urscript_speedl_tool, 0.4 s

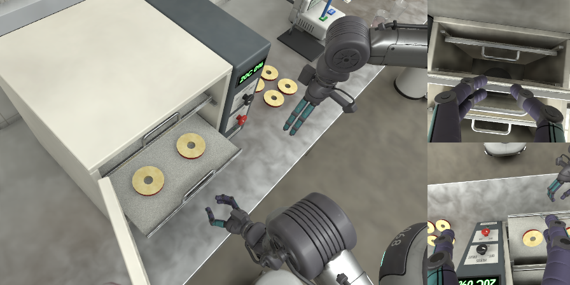R 229 456 361, 0 100 0, -68 0 -73, 83, tips 0 -50 96, 8 49 97, -8 49 97. L 79 677 252, -63 44 64, -70 5 -71, 22, tips 0 17 96, 8 -16 97, -8 -16 97. Camera 679, 10 84 53, 99 -11 0

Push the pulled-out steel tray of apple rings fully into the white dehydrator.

speedl(in_tool([0.000, 0.000, 0.000, 0.00, 0.00, 0.00]), a=5) # right
rq_move(0) # right
set_thumb([0.000, 0.000, 0.000]) # right
set_index([0.000, 0.000, 0.000]) # right
set_middle([0.000, 0.000, 0.000]) # right
speedl(in_tool([0.002, -0.002, 0.002, -0.05, 0.02, 0.06]), a=5) # left
rq_move(189) # left
set_thumb([0.000, 0.000, 0.000]) # left
set_index([0.000, 0.000, 0.000]) # left
set_middle([0.000, 0.000, 0.000]) # left
